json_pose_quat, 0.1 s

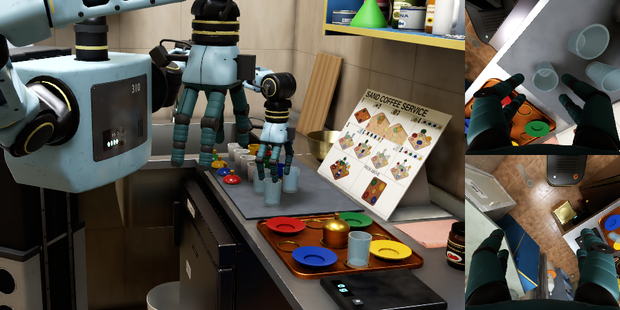R 422 -266 335, 0 0 -100, 0 100 0, 112, tips 19 -66 131, 19 66 131, -19 66 131, -19 -66 131. L 307 406 97, 1 0 -100, 12 99 0, 55, tips 19 36 131, 19 -35 131, -19 -36 131, -19 36 131. Base. Camera 710 -939 526, -35 90 -27, 93 37 3
{"right": {"position": [0.422, -0.266, 0.335], "rotation": [0.001, -0.001, -1.000, 0.000], "gripper": 0.112, "thumb": [0.019, -0.066, 0.131], "index": [0.019, 0.066, 0.131], "middle": [-0.019, 0.066, 0.131], "ring": [-0.019, -0.066, 0.131]}, "left": {"position": [0.307, 0.406, 0.097], "rotation": [0.003, 0.059, 0.998, -0.002], "gripper": 0.055, "thumb": [0.019, 0.036, 0.131], "index": [0.019, -0.035, 0.131], "middle": [-0.019, -0.036, 0.131], "ring": [-0.019, 0.036, 0.131]}, "base": [0.000, 0.000, 0.000]}

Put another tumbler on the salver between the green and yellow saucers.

{"right": {"position": [0.423, -0.266, 0.334]}, "left": {"position": [0.303, 0.412, 0.092], "rotation": [0.000, 0.058, 0.998, 0.000], "index": [0.019, -0.036, 0.131]}}
